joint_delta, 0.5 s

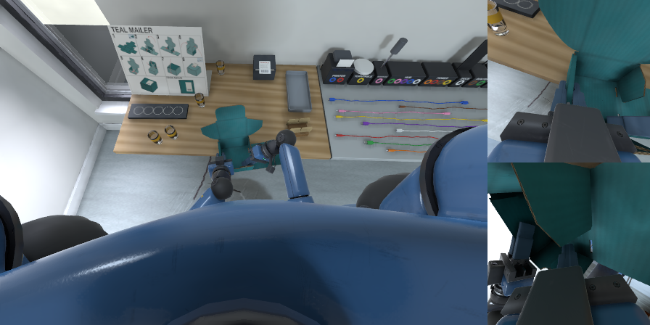R joints -2 -6 103 45 -99 5, 377 -49 807, -9 70 -71, 3 -71 -71, 0. L joints -46 -20 115 -43 -62 58, 417 54 831, 80 3 -60, 4 -100 0, 14. Torso joints 662. Base. Camera 86 -7 1562, 37 -5 -93, -12 -99 0

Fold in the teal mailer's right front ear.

R631488497532498418500 L499502499497498503497 B500500500
